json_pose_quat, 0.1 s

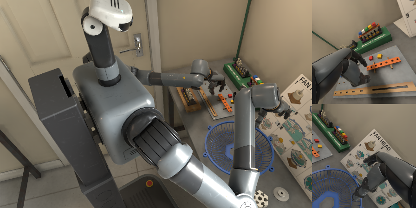R 560 -233 194, 0 0 -100, 100 0 0, 96, tips 17 -13 122, 29 106 123, 6 107 125, -18 107 121. L 601 93 70, 5 -2 -100, -100 -3 -5, 15, tips 17 -25 123, 25 -68 125, 6 -44 74, -13 -40 66. Base. Camera -68 -530 897, 31 62 -72, 86 -51 -7
{"right": {"position": [0.560, -0.233, 0.194], "rotation": [0.000, 0.707, 0.707, -0.001], "gripper": 0.096, "thumb": [0.017, -0.013, 0.122], "index": [0.029, 0.106, 0.123], "middle": [0.006, 0.107, 0.125], "ring": [-0.018, 0.107, 0.121]}, "left": {"position": [0.601, 0.093, 0.070], "rotation": [0.013, -0.717, 0.697, -0.025], "gripper": 0.015, "thumb": [0.017, -0.025, 0.123], "index": [0.025, -0.068, 0.125], "middle": [0.006, -0.044, 0.074], "ring": [-0.013, -0.040, 0.066]}, "base": [0.000, 0.000, 0.000]}

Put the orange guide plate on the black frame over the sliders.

{"right": {"position": [0.560, -0.233, 0.193], "rotation": [0.000, 0.707, 0.707, 0.000]}, "left": {"position": [0.621, 0.063, 0.050], "rotation": [0.014, -0.717, 0.697, -0.029], "thumb": [0.017, -0.024, 0.123], "index": [0.025, -0.069, 0.125], "middle": [0.006, -0.044, 0.075]}}
